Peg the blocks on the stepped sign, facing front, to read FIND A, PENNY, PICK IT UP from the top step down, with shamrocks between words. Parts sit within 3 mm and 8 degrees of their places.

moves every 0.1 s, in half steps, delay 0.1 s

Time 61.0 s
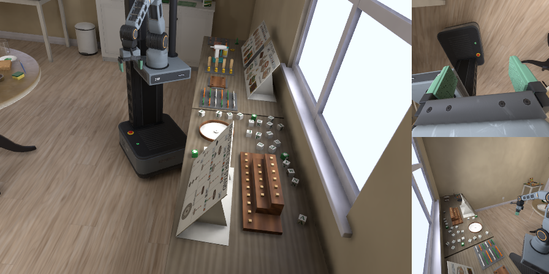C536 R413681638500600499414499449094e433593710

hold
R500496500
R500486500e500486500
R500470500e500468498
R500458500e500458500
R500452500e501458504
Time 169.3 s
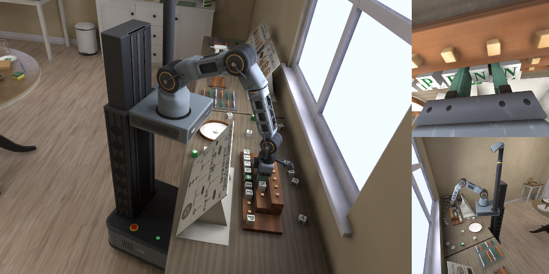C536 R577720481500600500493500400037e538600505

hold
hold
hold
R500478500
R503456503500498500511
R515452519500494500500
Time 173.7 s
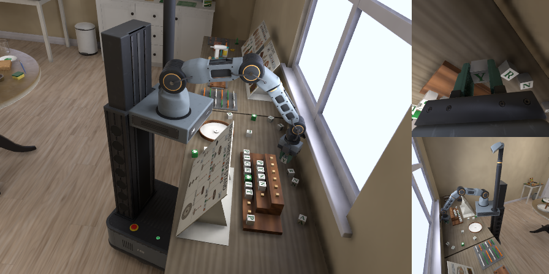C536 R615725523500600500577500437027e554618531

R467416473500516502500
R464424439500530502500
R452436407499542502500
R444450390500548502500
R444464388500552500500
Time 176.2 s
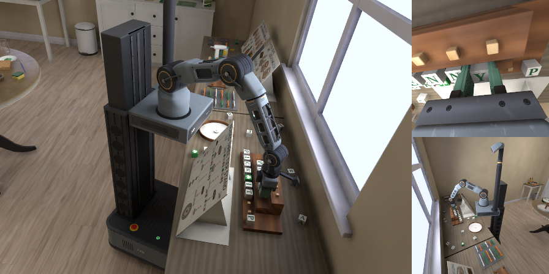C536 R576719459500600500493500400027e534605495

R500512500
hold
hold
R500502500500500500510
R500502500500500500506
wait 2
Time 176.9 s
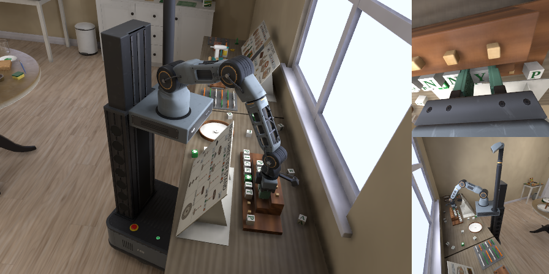C536 R576720459500600500493500400027e534607495

hold
hold
R500498500
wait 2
R500478500
R502456501500500500511
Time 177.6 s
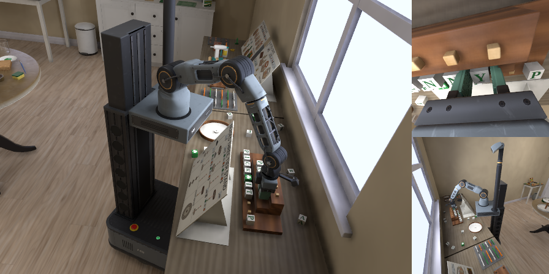C536 R576720459500600500493500400033e534607495

R516446515500494498500
R535448533501484496500
R558448552502460491500
R574450568503438487500
R585464578504428484500
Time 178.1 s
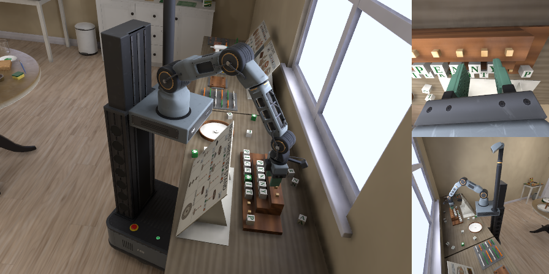C536 R586705468505600501515500401044e534598501

R588486581506424484500
R586516580510422483500
R578542575513424485500
R558568560512436489500
R539582540510450491500
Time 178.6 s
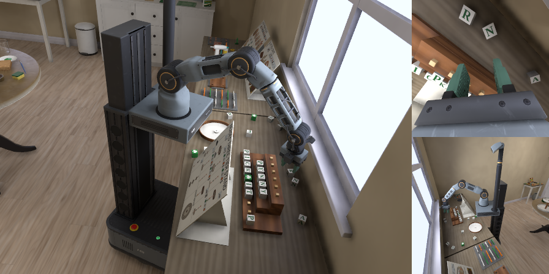C536 R609708489513598516576500435044e542604509

R520570522507470494500
R506546507503488497500
R500522500
hold
hold
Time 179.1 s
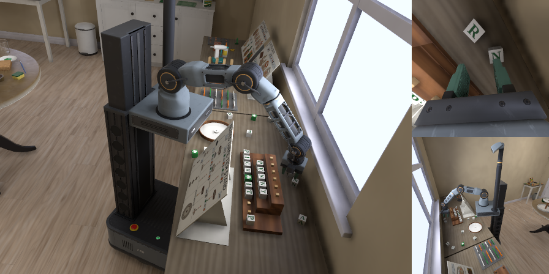C536 R613721493512597523587500452044e548619509

hold
R506506499
R512512497
R517516496500498500500
R523520492
R525524492
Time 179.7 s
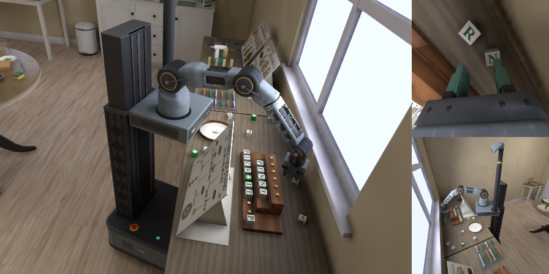C536 R615723492513597523588500452044e549623509

R523526492
R516528496
R510530498
R504526499
R500518500
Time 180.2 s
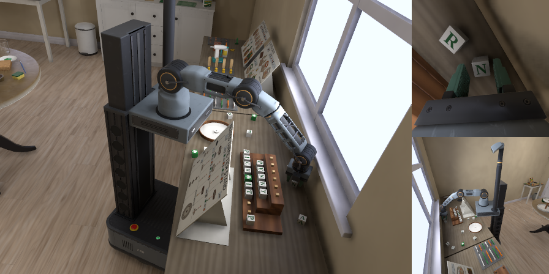C536 R620730491512597523588500452044e551635509

R500510500
hold
hold
R500498500500500500475
hold
hold
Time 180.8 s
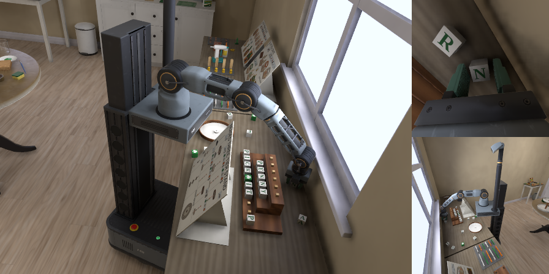C536 R621733491513597523588500452044e551638509

hold
hold
hold
hold
hold
R500484500
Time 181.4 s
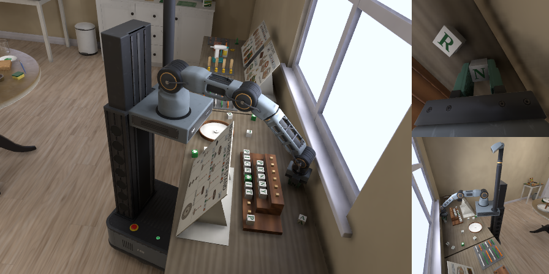C536 R621733491513597523588500452027e551638509

R498468500
R483458504
R469452508500502500500
R467438506500512500500
R468430504500528502500
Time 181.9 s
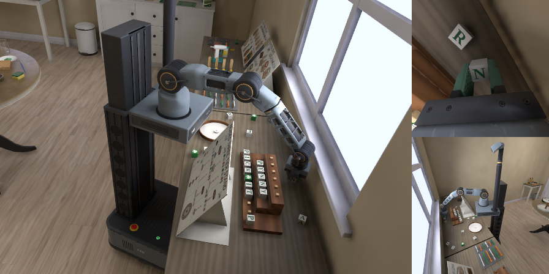C536 R617724492513597522587499451027e550625509

R467432498500554502500
R460440489500576502500
R450452481500586502500
R439464480500588500500
R435474479500584500500
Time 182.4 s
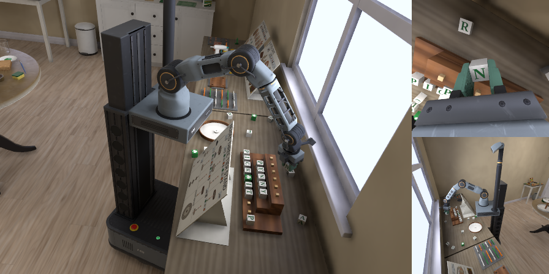C536 R606707490523597512548500412027e541601511

R437480478500574502500
R451492483500548502500
R464502488499524502500
R482504494498510500500
R496502499500502500500
